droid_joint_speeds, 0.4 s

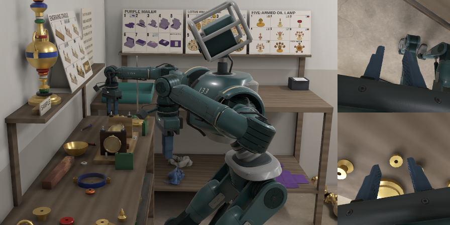R joints 98 85 -98 62 -90 90 -52, 367 -671 830, -1 0 -100, 49 -87 0, 45. L joints 104 78 -79 126 -72 109 -129, 321 321 950, -1 0 -100, 0 -100 0, 32. Torso joints 258. Base. Camera 639 1586 1420, -24 -94 -25, -97 24 1

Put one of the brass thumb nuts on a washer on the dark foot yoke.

[-0.23, 0.07, -0.09, -0.01, 0.15, -0.30, -0.11, 0.59, 0.00, 0.00, 0.00, 0.00, 0.00, 0.00, 0.00, 0.71, 0.000, 0.000, 0.000, 0.000]
